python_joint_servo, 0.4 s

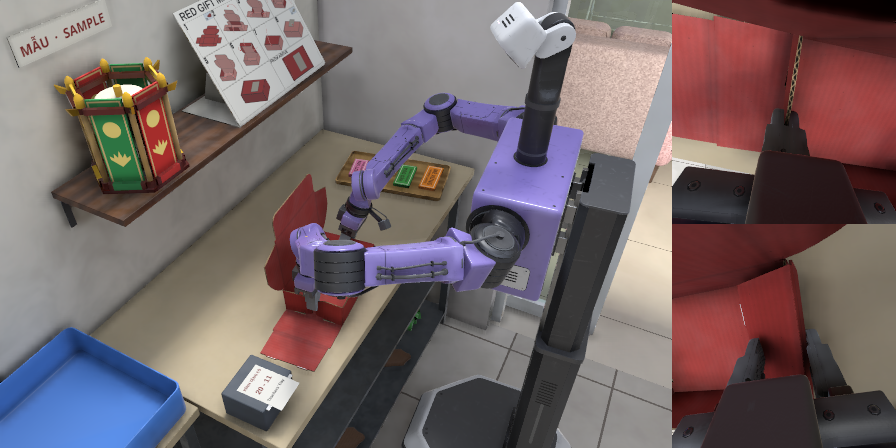R joints 81 26 80 102 -91 -80 102, 489 -10 869, 25 13 -96, 4 -99 -12, 45. L joints 106 43 48 104 -67 -67 76, 479 211 850, 1 0 -100, 4 -100 0, 2. Torso joints 775. Base. Camera -45 1104 1947, 35 -69 -63, -91 -42 -3
right.servo_j([1.412, 0.460, 1.399, 1.774, -1.594, -1.404, 1.786])
right.gripper.move(0.045)
left.servo_j([1.849, 0.752, 0.843, 1.819, -1.176, -1.177, 1.331])
left.gripper.move(0.002)
torso.move(0.775)
base.move(0.000, 0.000, 0.000)

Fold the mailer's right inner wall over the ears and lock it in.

right.servo_j([1.389, 0.394, 1.274, 1.823, -2.002, -1.469, 2.077])
left.servo_j([1.825, 0.743, 0.841, 1.797, -1.178, -1.165, 1.318])
left.gripper.move(0.000)
